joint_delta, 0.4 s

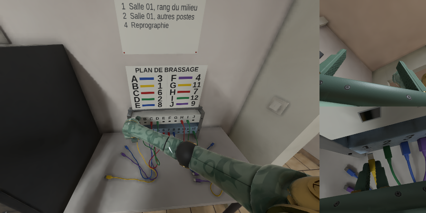R joints 55 3 -50 57 42 -93 88, 633 -111 915, 44 -16 -88, -36 -93 -1, 13. L joints -20 14 24 133 -143 -80 -82, 219 349 1301, 0 -14 99, -90 -44 -6, 110. Torso joints 408. Base. Head -25 32. Camera 125 -38 1467, 77 -36 -53, -42 -91 0

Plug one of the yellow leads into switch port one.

R511496500475499517486487 B500500500
